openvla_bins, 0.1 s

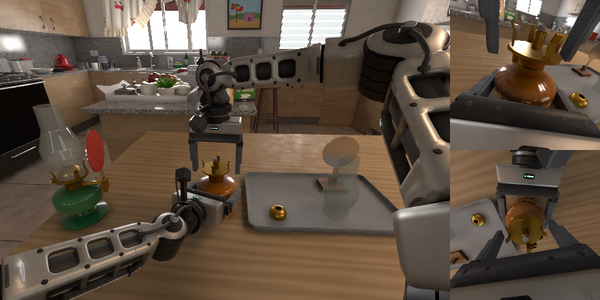R -21 40 509, 0 91 42, -99 -5 10, 92. L -18 100 545, 40 -23 89, 92 18 -36, 99. Base. Head -38 25. Camera 1176, 0 -91 -42

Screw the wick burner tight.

128 128 128 128 92 111 214 128 128 128 128 128 128 209 128 128 128 128 128
